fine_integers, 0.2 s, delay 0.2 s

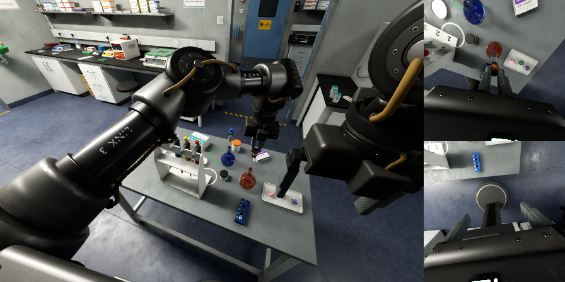R 293 -121 442, 0 0 -100, 0 -100 0, 110. L 588 -49 251, 0 0 -100, 5 -100 0, 15. Camera 132 19 673, 73 17 -67, 23 -97 0
29303,-12100,44198,-31394,12,5,11000,58776,-4873,25115,31370,840,63,1488

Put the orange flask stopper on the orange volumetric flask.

29285,-12076,44211,-31396,12,3,11000,58802,-4882,24043,31369,842,60,0
